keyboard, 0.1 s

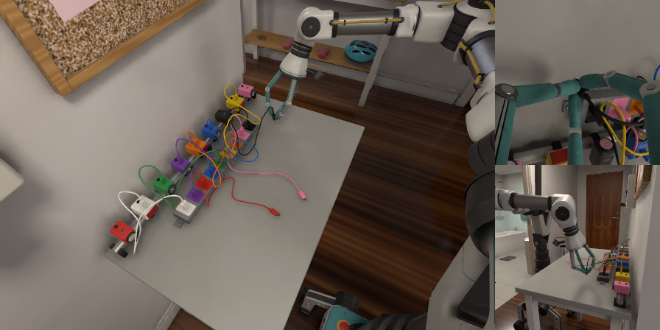R 70 621 703, -32 91 -26, -71 -42 -57, 4, tips 0 -3 198, 10 3 198, -11 3 198. Base. Camera 681, -3 79 62, 100 4 0

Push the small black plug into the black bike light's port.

> a7 f1 w6 k2 q3 j2 x4
